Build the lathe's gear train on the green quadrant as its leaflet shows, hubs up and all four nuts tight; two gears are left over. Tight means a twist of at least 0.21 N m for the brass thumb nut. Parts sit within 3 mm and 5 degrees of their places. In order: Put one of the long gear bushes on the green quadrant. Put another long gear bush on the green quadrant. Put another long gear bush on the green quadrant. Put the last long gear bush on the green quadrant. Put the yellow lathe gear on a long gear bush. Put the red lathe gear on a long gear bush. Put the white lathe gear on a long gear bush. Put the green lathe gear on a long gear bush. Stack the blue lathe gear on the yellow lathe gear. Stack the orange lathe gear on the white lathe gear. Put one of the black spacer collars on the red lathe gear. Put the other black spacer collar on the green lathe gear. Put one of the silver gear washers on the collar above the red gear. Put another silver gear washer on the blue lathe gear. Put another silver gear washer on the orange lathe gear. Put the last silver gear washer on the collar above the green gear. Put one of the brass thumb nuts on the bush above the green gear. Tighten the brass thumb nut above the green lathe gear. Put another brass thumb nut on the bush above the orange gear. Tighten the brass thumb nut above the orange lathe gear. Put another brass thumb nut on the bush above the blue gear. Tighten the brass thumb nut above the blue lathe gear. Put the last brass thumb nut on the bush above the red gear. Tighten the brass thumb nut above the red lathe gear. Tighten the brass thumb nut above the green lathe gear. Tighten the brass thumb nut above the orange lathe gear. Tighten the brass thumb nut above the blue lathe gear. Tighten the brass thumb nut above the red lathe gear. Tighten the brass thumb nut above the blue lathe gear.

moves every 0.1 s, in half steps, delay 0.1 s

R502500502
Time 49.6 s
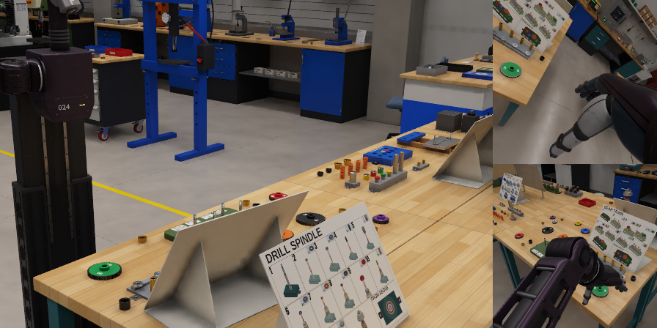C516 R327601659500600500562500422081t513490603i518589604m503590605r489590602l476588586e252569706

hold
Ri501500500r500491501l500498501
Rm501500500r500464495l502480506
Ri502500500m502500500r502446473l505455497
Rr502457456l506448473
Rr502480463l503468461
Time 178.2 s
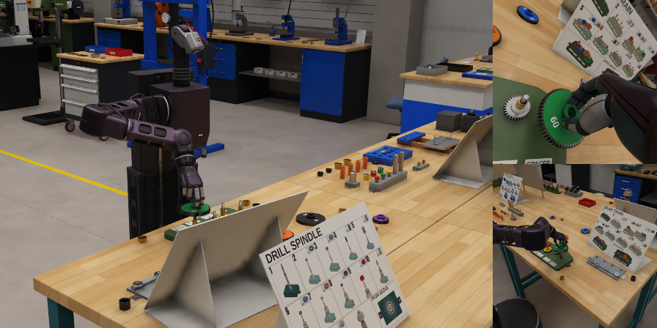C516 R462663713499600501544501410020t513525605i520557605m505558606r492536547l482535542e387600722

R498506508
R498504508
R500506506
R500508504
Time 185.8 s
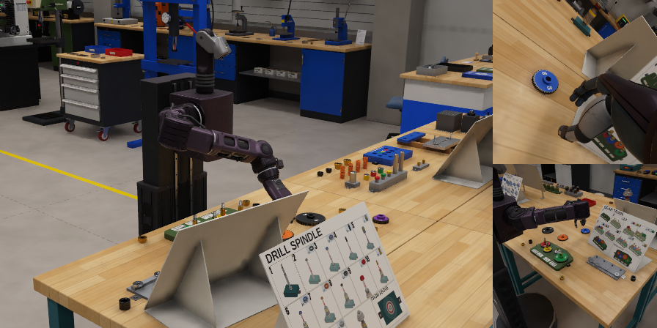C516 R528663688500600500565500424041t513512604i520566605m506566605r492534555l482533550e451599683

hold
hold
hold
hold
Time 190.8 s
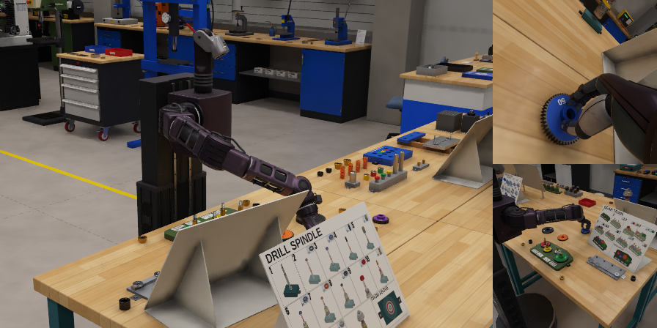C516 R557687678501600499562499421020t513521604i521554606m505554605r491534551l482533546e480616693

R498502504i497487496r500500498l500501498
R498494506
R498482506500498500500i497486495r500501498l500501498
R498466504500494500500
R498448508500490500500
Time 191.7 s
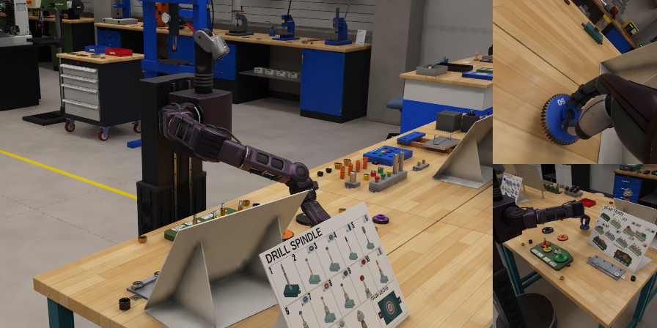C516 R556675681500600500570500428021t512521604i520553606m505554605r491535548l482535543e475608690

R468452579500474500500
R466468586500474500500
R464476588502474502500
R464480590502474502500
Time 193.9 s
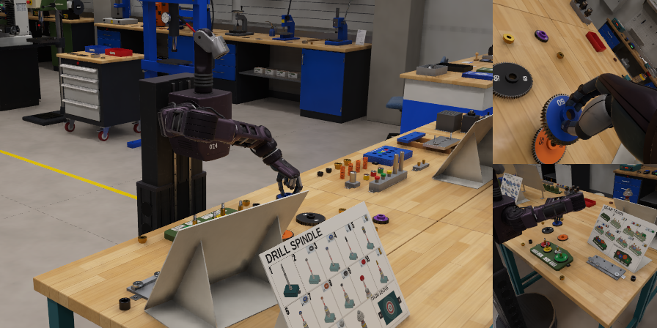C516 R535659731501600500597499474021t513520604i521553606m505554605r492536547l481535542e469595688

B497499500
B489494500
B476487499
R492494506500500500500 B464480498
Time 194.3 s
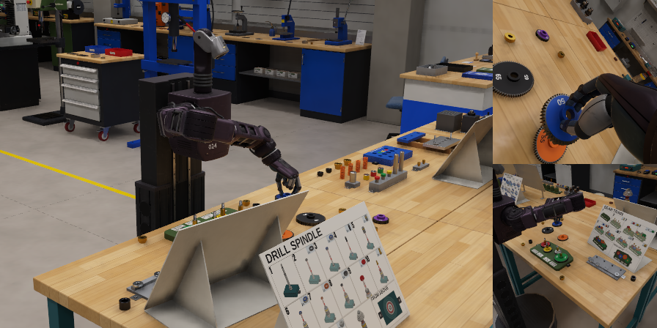C516 R531659732500600500597500474021t514520604i521553606m505554605r492536547l481535542e463595689

B454475498
Rt501522493 B448472498
B445471497
B446471497
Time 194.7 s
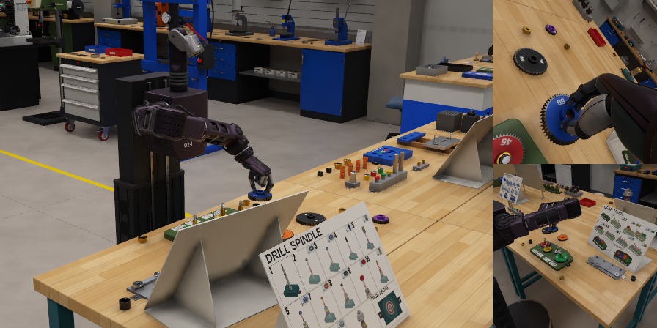C516 R509659735500600500596500473020t513520604i521553606m505554605r492536547l481535542e446595692

B449473498
B455476498
B465481498
B477487499
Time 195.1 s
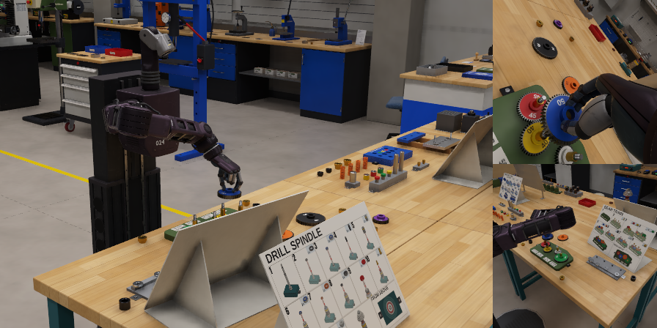C516 R485659739500600500596500473020t513520604i521553606m505554605r492536547l481535542e422595697

B489494500
hold
hold
R502498500
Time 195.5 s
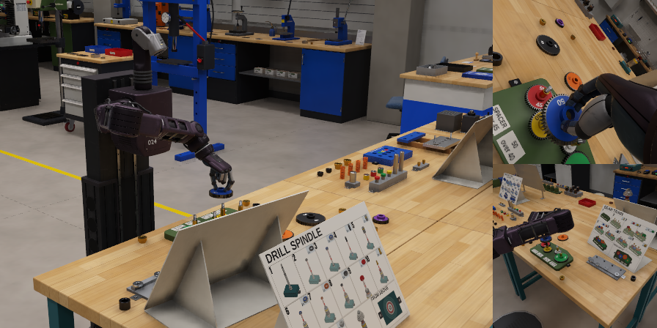C516 R481659740500600500596500473020t513520604i521553606m505554605r492536547l481535542e415595698

hold
hold
hold
hold
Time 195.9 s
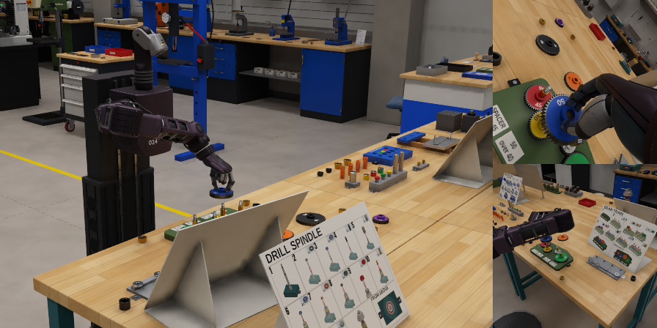C516 R481659740500600500596500473020t513520604i521553606m505554605r492536547l481535542e415595698

R504504506
R506510506
R504518506
R502518504
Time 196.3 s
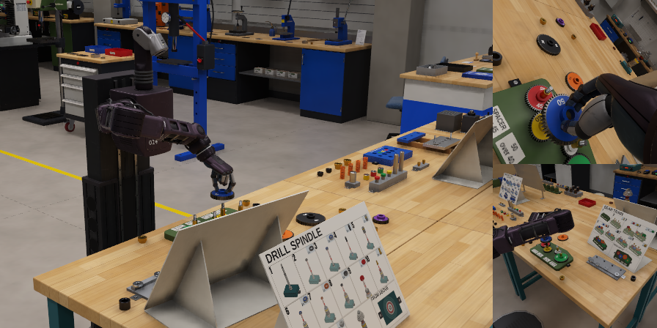C516 R482661740500600500596500473020t513520604i521553606m505554605r492536547l481535542e416596698

R498512504
hold
hold
R500498502
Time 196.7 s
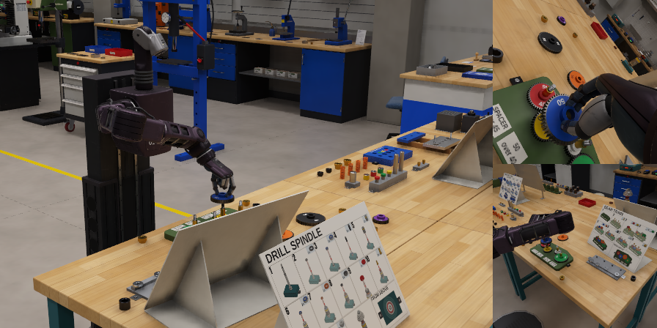C516 R482663741500600500596500473020t513520604i521553606m505554605r492536547l481535542e416598698

hold
hold
R502500502
R502504502
R502506504
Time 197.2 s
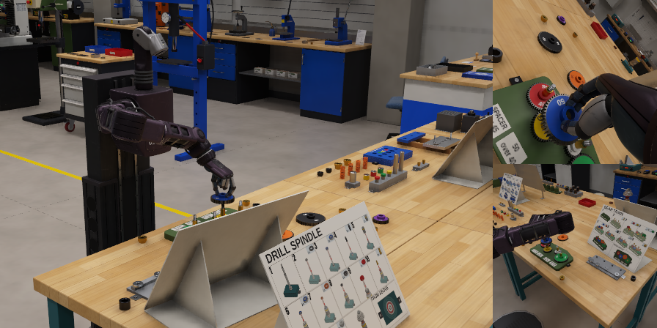C516 R482664740500600500596500473020t513520604i521553606m505554605r492536547l481535542e416598698

R502506504
R500506502
R500508502
R500508504
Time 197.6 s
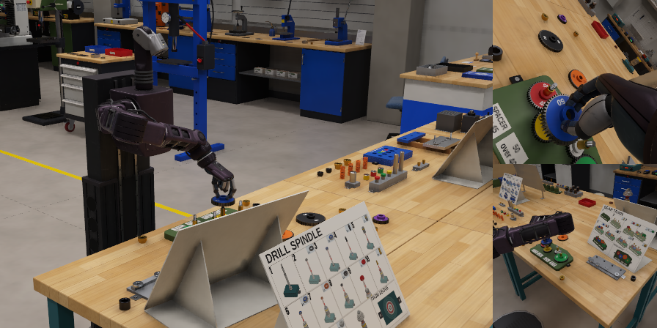C516 R483666740500600500596500473020t513520604i521553606m505554605r492536547l481535542e417600698

R500508504
R500508504
R500508502
R500508502
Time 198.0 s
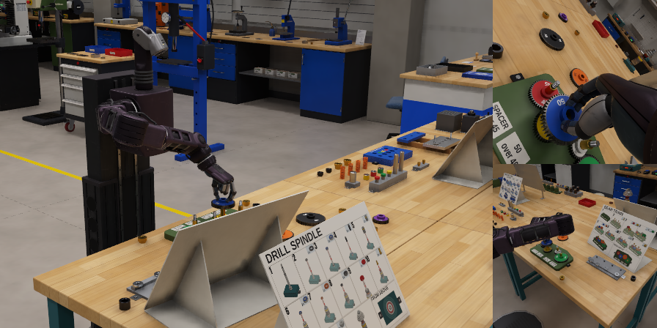C516 R483668740500600500596500473020t513520604i521553606m505554605r492536547l481535542e417602698

R500508502
R498510504
R498510504
R500508504
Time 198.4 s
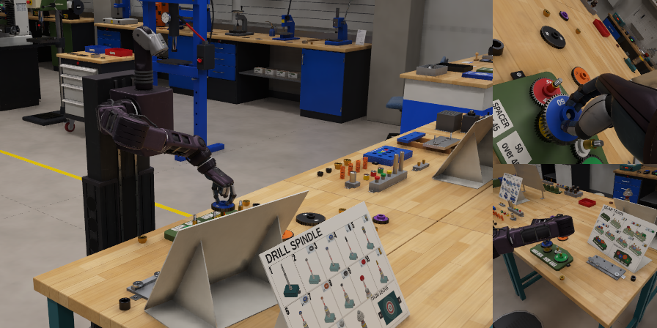C516 R483671740500600500596500473020t513520604i521553606m505554605r492536547l481535542e418603698

R500506502
R500508502
R500508502
R500508504
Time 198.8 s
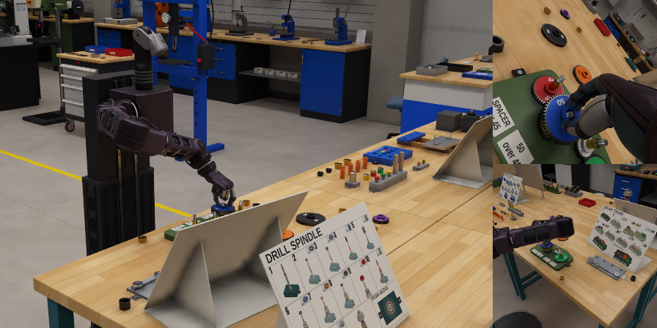C516 R483673740500600500596500473020t513520604i521553606m505554605r492536547l481535542e418605698

R500508504i497486495m500492497
R500508504
R500508502
R500508502
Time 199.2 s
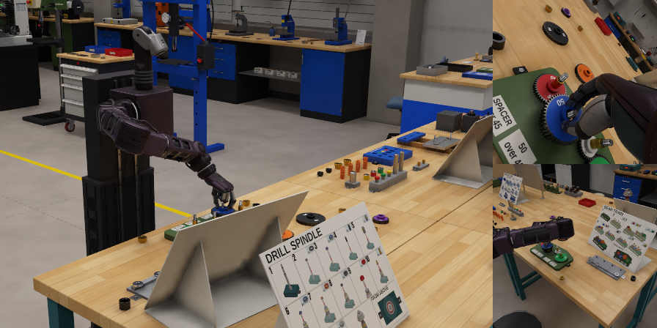C516 R483675740500600500596500473020t512520604i521553606m506554605r492536547l481535542e418607698

R500506502
hold
hold
Rt502512497i498493498m500495498
Rt500499500i500499500m500499500
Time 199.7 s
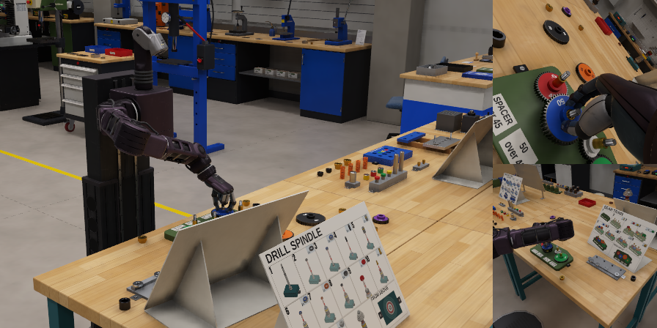C516 R483676740500600500596500473020t512520604i521553606m506554605r492536547l481535542e418608698

R500498502t500498500i500502500m500502500
Rt500497500i500504500m500504500
Rt500493500i501512499m500509500r500500501l500500501
Ri499511499r500499504l501498504
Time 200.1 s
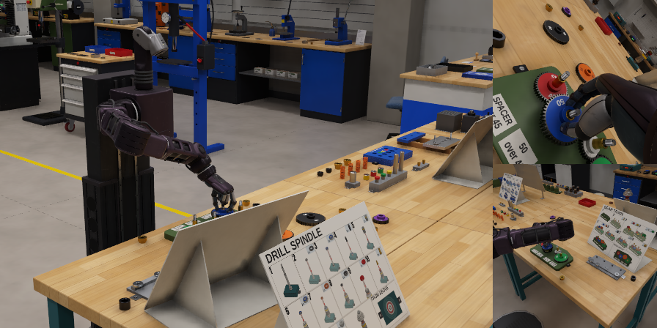C516 R483676740500600500596500473026t512517604i521555606m506556605r492536547l481535542e418608698

Rt501499500i499506499m499505500r500499503l500499503
R500498504r500499505l501498505
R500486504i499499500r500499504l500500503
R500468502t500498500i499503500m500503500r500499504
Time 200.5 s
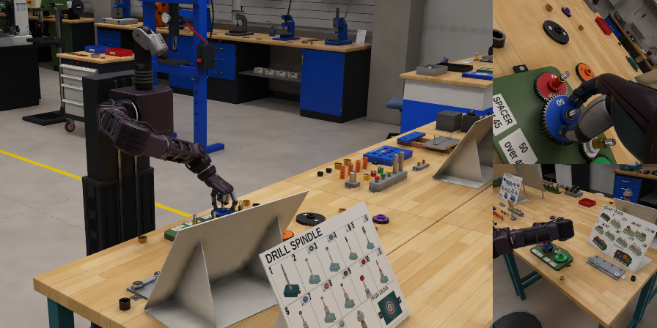C516 R483676740500600500596500473038t513514604i521564605m505564605r492535551l482534546e418608698

R502444500r500500502l500500501
R508424498t500498500i500502500l500500501
R537432488r500500501e504444508
R571456475
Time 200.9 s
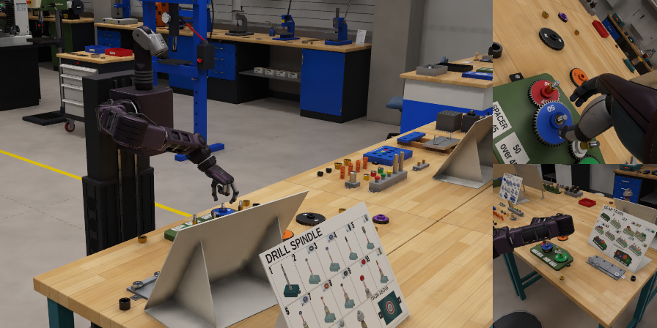C516 R483666740500600500596500473042t512512604i520567605m505566605r492534555l482533549e417601698

R596486467
R604506461
R602516459
R602520461500498498500
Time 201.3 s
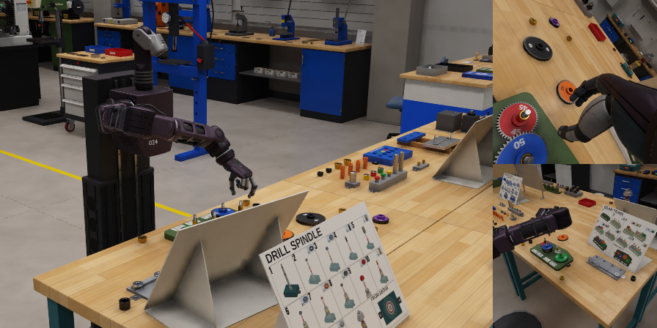C516 R500661733500600500596500473042t513512604i520566605m505566605r492534555l482533549e424597702

R598528463
R596538465
R577552472
R557562481
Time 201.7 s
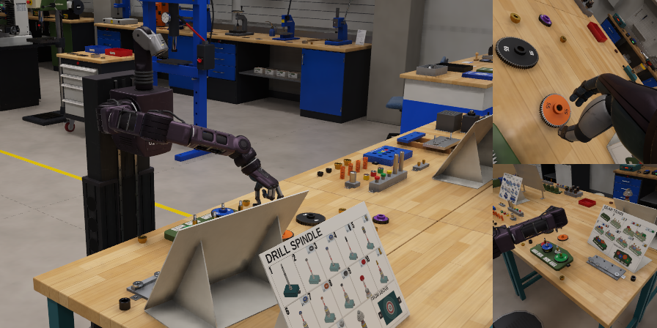C516 R520667725500600501596501474042t513512604i520566605m505566605r492534555l482533549e436603709

R533560490
R514548497
R502528500
R498512502
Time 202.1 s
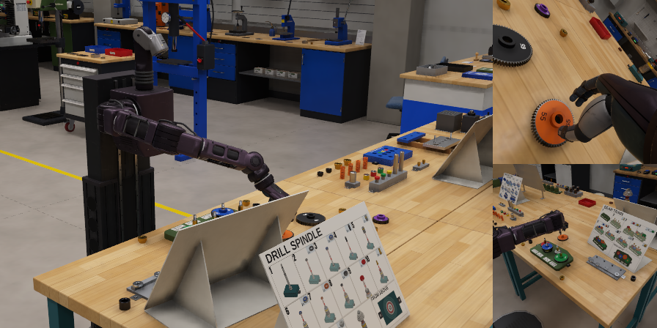C516 R529678722500600501596500474042t513512604i520566605m505566605r492534555l482533549e443613715

hold
hold
R500500502
hold
R500506502t500502500m500499500l501499501
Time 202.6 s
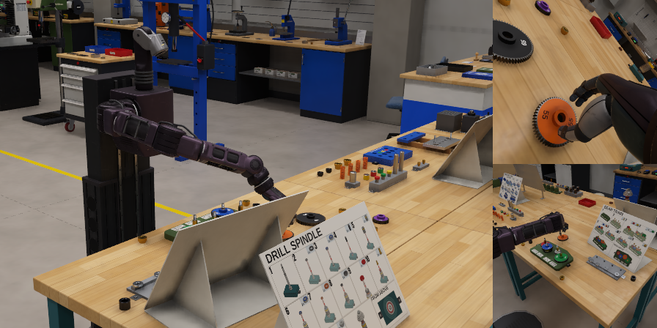C516 R529680722500600500596500474042t513512604i520566605m505566605r492534555l482533549e443614715

R500520500500500502500t500508499i500496500m500496499r500500499l501499500
R500532500t500502500i500499500m500499500r499500500l501500501
R500534502t501509499i500495500m500495499r500500499l500500499
R498528502t500501500i500499500m500499500r500500501l500500501
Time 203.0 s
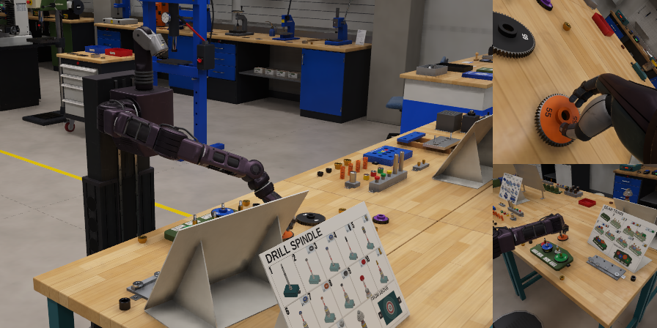C516 R529684721499600501596501473035t513517604i520564605m505564605r491534555l482533550e444616716

R498520502t501509499i500495500m500495499r500500499l500500499
R500512502t499496500i500501500m500501500r500500501l500500501
Rt499496501
Rt499495501m500502501
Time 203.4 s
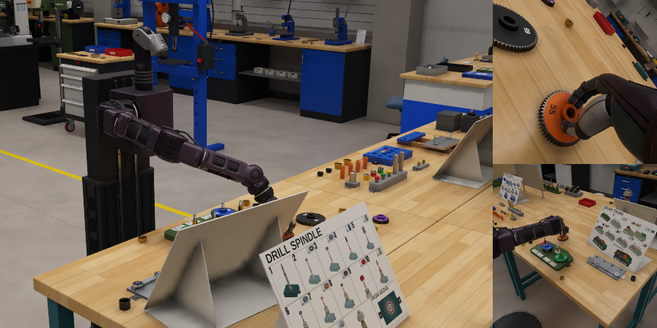C516 R529687721500600500596500474030t513519604i520562605m505562605r492534556l482533550e444619717

Rt500495501
Rt500502501i500497501m500496501
Rt500503500m500496500
Rt500504500i500495500m500495500
Rt500499500i500493500m500495500
